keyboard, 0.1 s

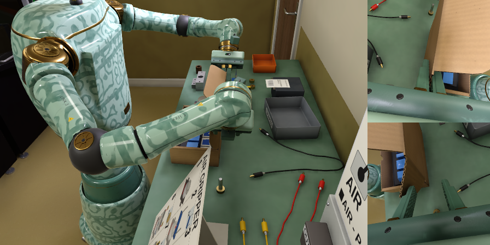R 83 466 602, 4 79 61, 99 5 -14, 48. L 109 468 855, -16 70 -69, -98 -6 17, 2. Base. Camera 642, -4 58 81, 100 7 0

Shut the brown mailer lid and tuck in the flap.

R> a3 w8 i1 e1 z3 L> x2
